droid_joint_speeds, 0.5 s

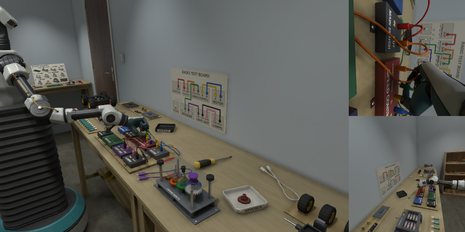R joints 15 48 70 52 -28 -67, 543 -644 59, 44 -62 -64, 84 54 6, 0, tips 18 36 106, 19 56 108, 7 45 62, -10 43 56, -22 41 51. Torso joints 341. Base. Camera 26 -1675 533, 53 79 -31, 83 -56 -3

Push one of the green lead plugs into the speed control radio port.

[-0.01, 0.00, 0.01, -0.01, 0.00, 0.01, 1.00, 0.000, 0.000, 0.000, 0.000, 0.000, 0.000, 0.000, 0.000, 0.000, 0.000, 0.000, 0.000, 0.000, 0.000, 0.000, 0.000, 0.000, 0.000, 0.000]
